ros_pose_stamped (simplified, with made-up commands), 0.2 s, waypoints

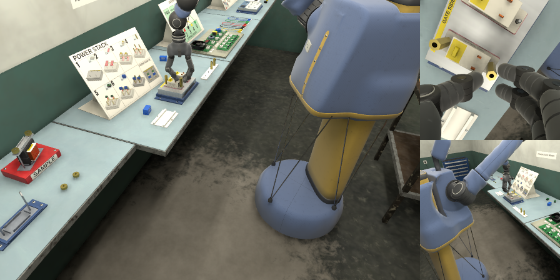R 738 -90 929, -1 0 -100, -100 -1 1, 17, tips 0 -20 176, 15 19 178, -15 19 178. Base. Camera 751 1184 1579, -10 -77 -63, -99 11 3
pose: {position: {x: 0.7383, y: -0.0904, z: 0.9288}, orientation: {x: 0.712, y: -0.702, z: -0.002, w: 0.004}}
gripper: {position: 0.0168}
thumb: {thumb_x: 0.0000, thumb_y: -0.0204, thumb_z: 0.1763}
index: {index_x: 0.0152, index_y: 0.0192, index_z: 0.1778}
middle: {middle_x: -0.0152, middle_y: 0.0186, middle_z: 0.1779}
base: {forward: 0.0000, left: 0.0000, turn_left: 0.000}

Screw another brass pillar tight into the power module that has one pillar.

pose: {position: {x: 0.7329, y: -0.0923, z: 0.9295}, orientation: {x: 0.936, y: -0.351, z: -0.001, w: 0.000}}
gripper: {position: 0.0167}
thumb: {thumb_x: 0.0000, thumb_y: -0.0198, thumb_z: 0.1756}
index: {index_x: 0.0152, index_y: 0.0188, index_z: 0.1772}
middle: {middle_x: -0.0152, middle_y: 0.0183, middle_z: 0.1781}
base: {forward: -0.0005, left: 0.0004, turn_left: 0.000}
